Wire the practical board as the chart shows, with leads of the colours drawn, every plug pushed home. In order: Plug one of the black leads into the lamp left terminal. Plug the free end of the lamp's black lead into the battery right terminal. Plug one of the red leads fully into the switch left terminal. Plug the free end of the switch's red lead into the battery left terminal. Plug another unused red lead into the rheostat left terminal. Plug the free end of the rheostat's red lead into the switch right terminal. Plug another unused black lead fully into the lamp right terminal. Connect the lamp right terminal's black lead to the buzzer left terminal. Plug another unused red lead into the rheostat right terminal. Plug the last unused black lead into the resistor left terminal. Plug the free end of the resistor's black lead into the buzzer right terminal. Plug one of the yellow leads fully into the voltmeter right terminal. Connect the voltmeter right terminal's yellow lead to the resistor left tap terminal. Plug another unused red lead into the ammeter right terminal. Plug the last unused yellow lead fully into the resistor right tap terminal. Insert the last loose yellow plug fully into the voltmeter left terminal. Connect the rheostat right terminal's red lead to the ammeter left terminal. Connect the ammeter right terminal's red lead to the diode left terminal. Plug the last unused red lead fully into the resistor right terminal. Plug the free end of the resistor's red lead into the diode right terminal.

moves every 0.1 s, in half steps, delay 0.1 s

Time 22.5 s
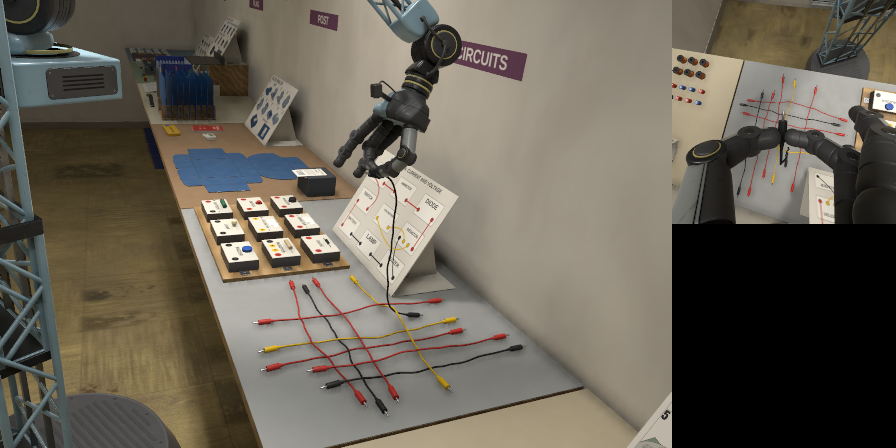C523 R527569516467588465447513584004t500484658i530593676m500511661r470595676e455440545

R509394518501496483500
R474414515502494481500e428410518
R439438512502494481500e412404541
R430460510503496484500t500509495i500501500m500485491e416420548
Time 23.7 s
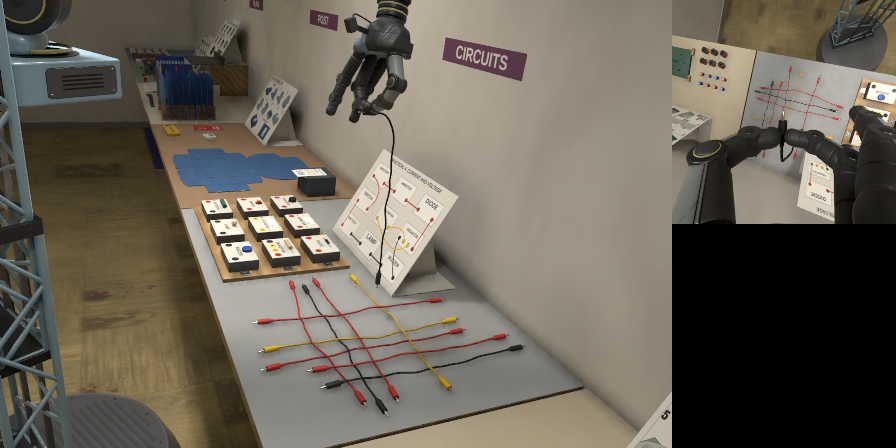C523 R519546521486593467446521582004t500484659i530594677m500511661r470594676e434416553

hold
R498500499
hold
hold
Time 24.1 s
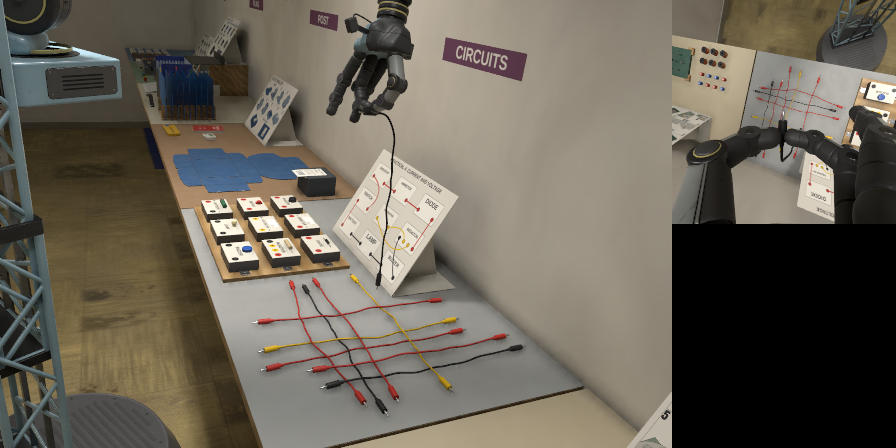C523 R519546521486593467446521582004t500484659i530594677m500511661r470594676e434417553

hold
hold
hold
hold
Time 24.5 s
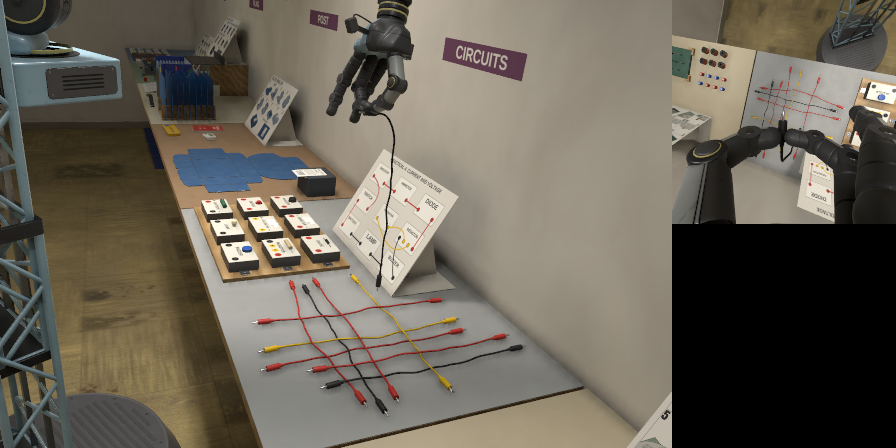C523 R519546521486593467446521582004t500484659i530594677m500511661r470594676e434417553

hold
hold
hold
hold
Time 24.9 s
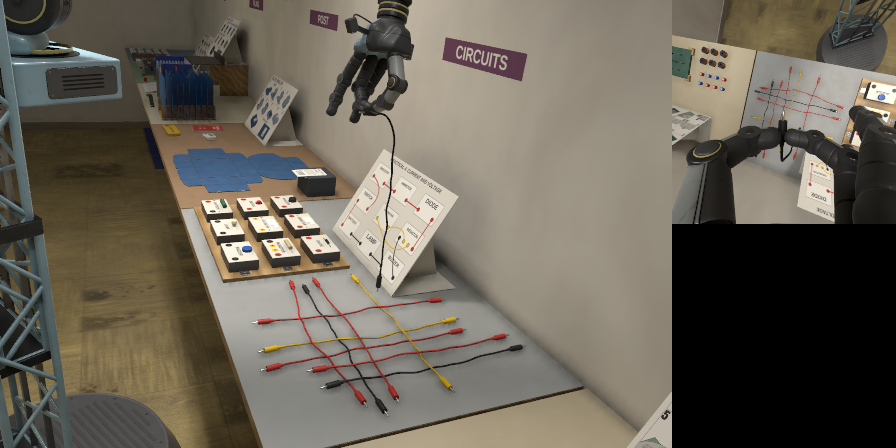C523 R519546521486593467446521582004t500484659i530594677m500511661r470594676e434417553

hold
hold
hold
hold
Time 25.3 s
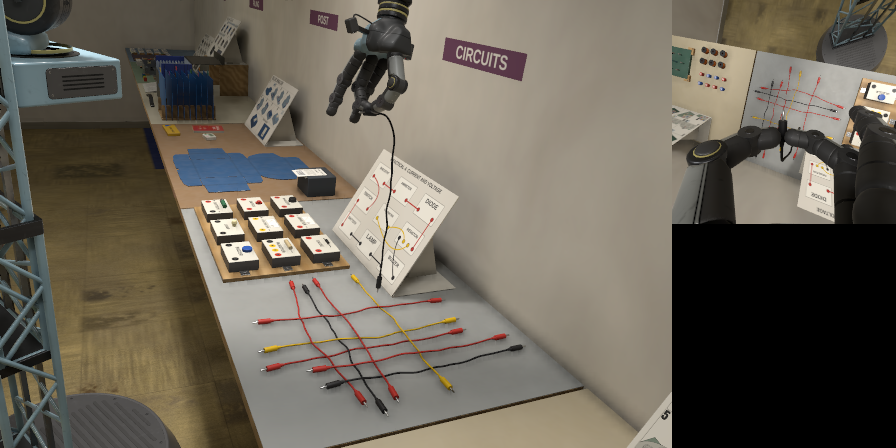C523 R519546521486593467446521582004t500484659i530594677m500511661r470594676e434417553

hold
hold
hold
hold
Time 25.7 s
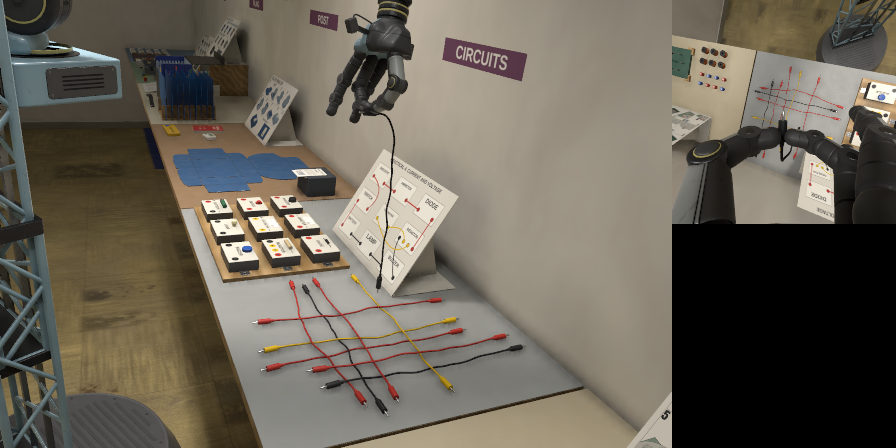C523 R519546521486593467446521582004t500484659i530594677m500511661r470594676e434417553

R490500500
R478502498
R460502495
R444504493
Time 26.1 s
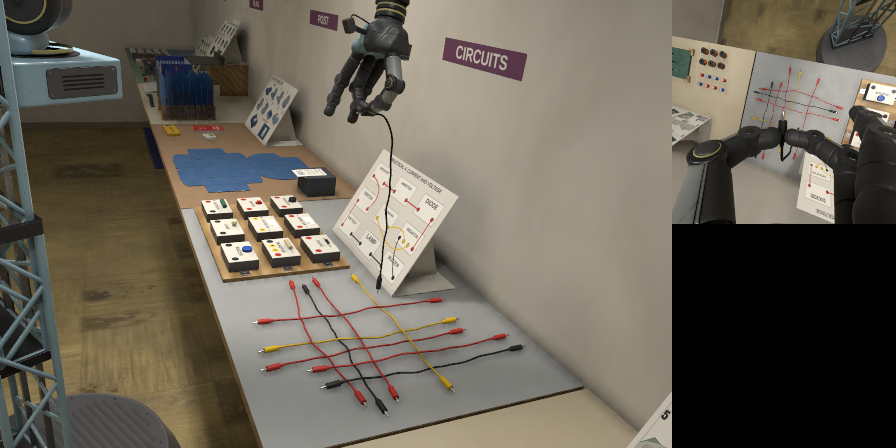C523 R516546520486593467446521582004t500484659i530594677m500511661r470594676e431414553

R428506490
R418506489
R412508490r500501500
R412508490i500501499m500485490
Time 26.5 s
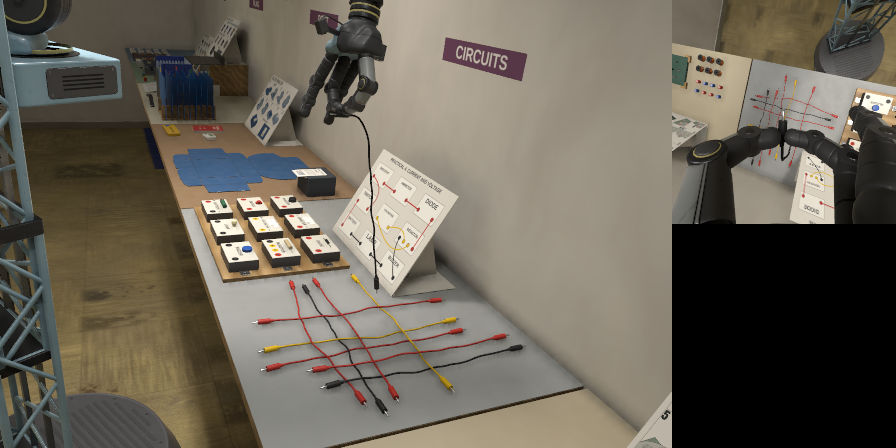C523 R501547518486593467446521582004t500484659i530594677m500511661r470594676e422407552

R414508488t500511493m500482488
R414506488t500513492m500480487
R414506488t500511493i500499500m500482489r500499500
R414508488t500513492i500500501m500480487
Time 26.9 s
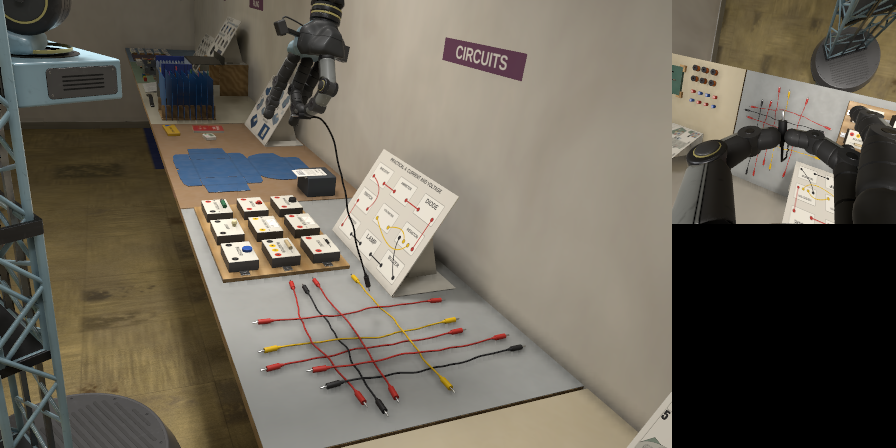C523 R482549516487593467446521582004t500484659i530595676m500511661r470595676e412400550

R414508488t500511493i500499501m500482489
R417512491m500483489r500499500
R427522494t500509494m500485490
R439534499m500486491
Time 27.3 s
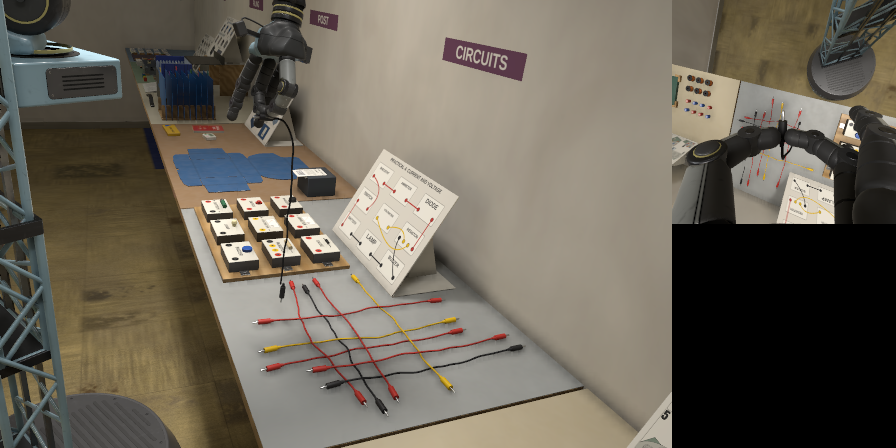C523 R464552514487593467446521582004t500484659i530594677m500511661r470593676e404396549

R455552507t500509495r500501500
R467568514t500510494i500501499m500485490
R478580521500500500500
R484584528t500511493m500482489
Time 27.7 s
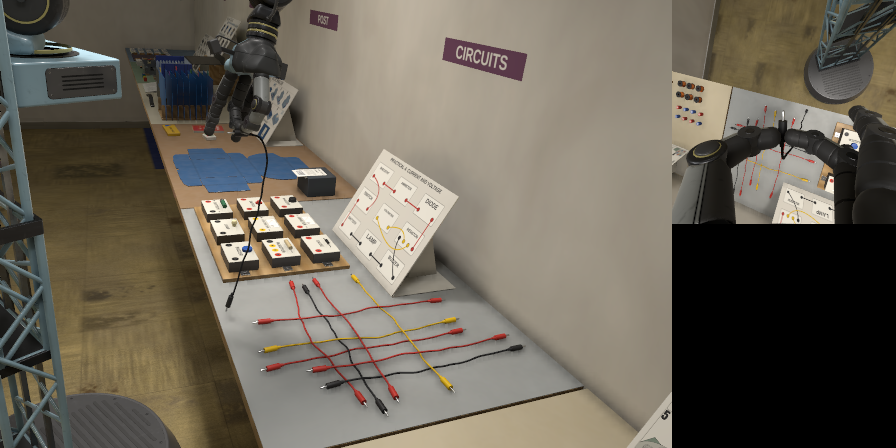C523 R455564516486593467446521582004t500484659i530594677m500511661r470594676e412401554

R484582541503500497500t500513492m500480487
R483580556508498494500t500514491m500478485
R481578573510498490500t500516490m500475483r500501500
R478574586513498490500t500517489m500473481
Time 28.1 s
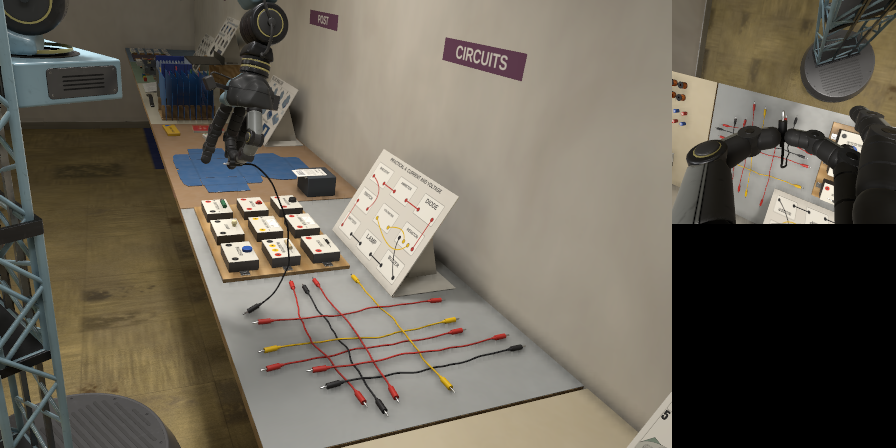C523 R452582526489594469446521582004t500484659i530594676m500511661r470594676e423410563

R477572597516496487500
R477572600517496486500
R477572603516496487500m500473480r500499500
R480572603516496487500
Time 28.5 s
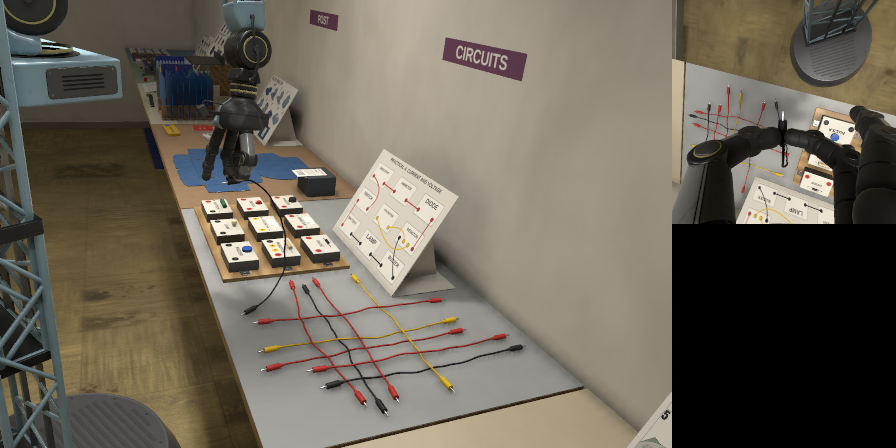C523 R448598546498598478447517583000t500488656i530594676m500504658r470595676e428419577

R480574603517496486500t500514492m500479485
R478574602517498486500
R477572603517496486500e510566579
R477572603517496486500t500514492e505570579
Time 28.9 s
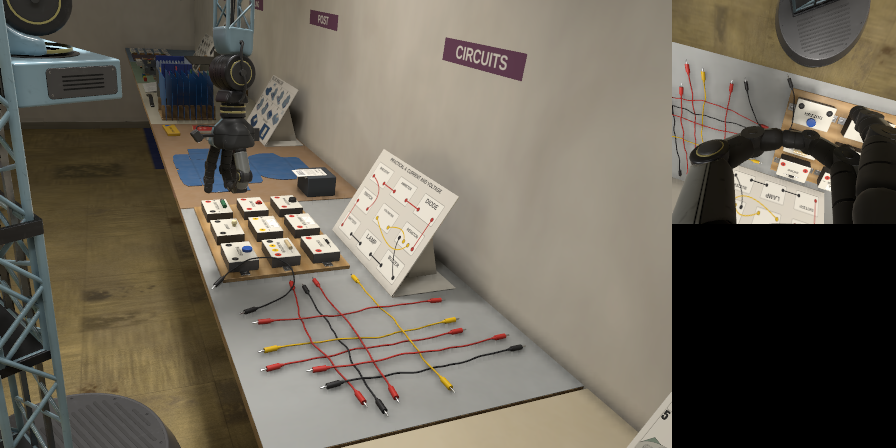C523 R444614568508599488447514583000t500488656i530594676m500505658r470594676e431433595

R476562592517496486500e499566574
R484536554t500513492i500497501m500480486r500498501e497540544
R495510519507498495500t500509495i500491503m500486491r500491503e501512511
Rt500505497i500491503m500491495e505500494
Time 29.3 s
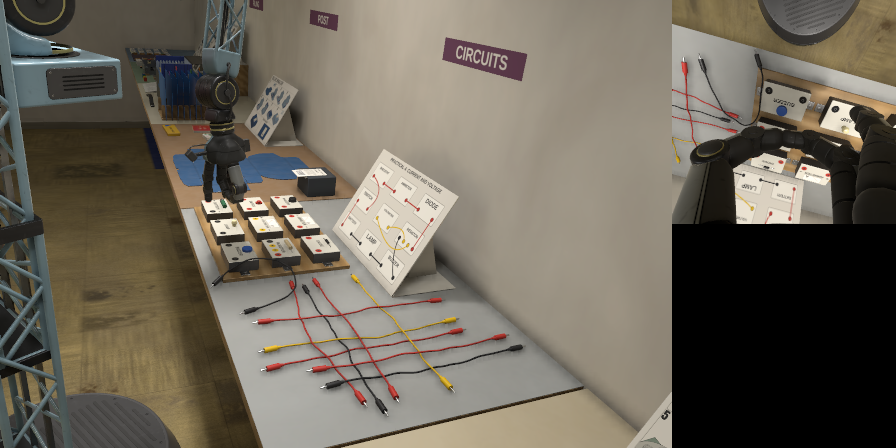C523 R441624584515599497446511583000t500488656i530593677m500505658r470593677e430442606

Rt500501499i500491503m500497498r500491503
R499500502t500497500i500496502m500502500r500496502
R500500500i500506499m500502500r500506498
R500508490498498506500t500495500i500515495m500505500r500514495
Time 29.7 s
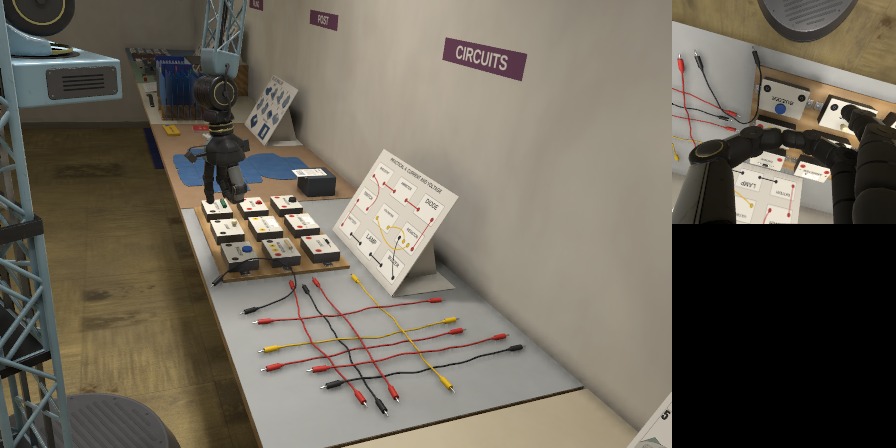C523 R441624584516599498446510583000t500486657i530584680m500507659r470584680e431442605

R504520480494496513500t500491501i500519491m500512501r500528486
R505538465489492522500t500489501i500524487m500516502r500531482
R505550453487488531500r500522486
R506558443487486538500i500516489r500515489
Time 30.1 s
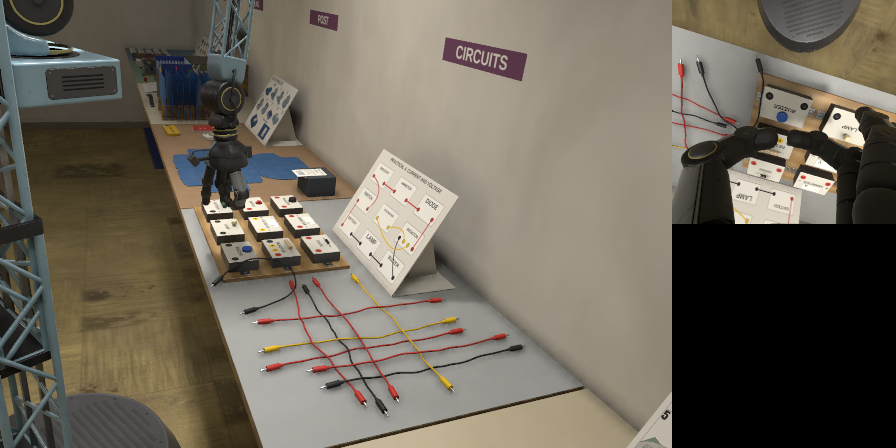C523 R441630579505600493441508580019t500477657i530609669m500519660r470615665e441448598

R508558440487486541500t500498500i500513490m500502500
R507560441487486541500e583574415
R505566444488486539500t500500501r500502498e573590428
R501570452491490536500t500501501i500502498m500499500
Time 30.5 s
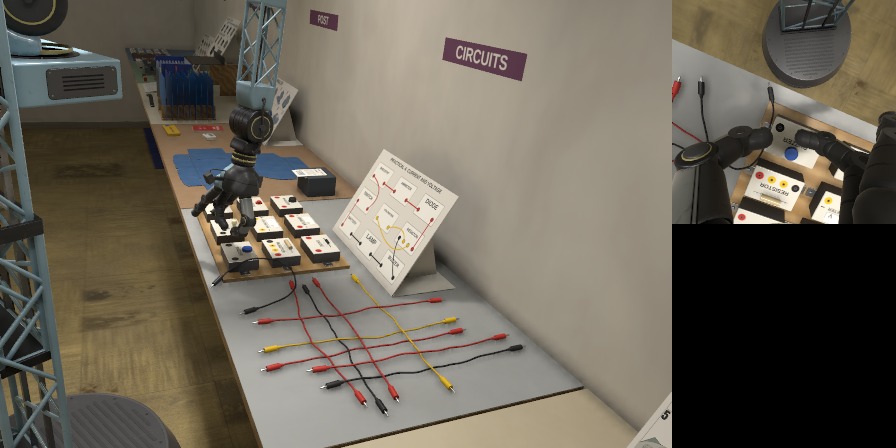C523 R442642566478596482431497573026t500474657i530624658m500523661r470623659e458463580

R503564461493492528500t500501500
R503552477496496517500t500502500
R499534492
R498520499t500501500
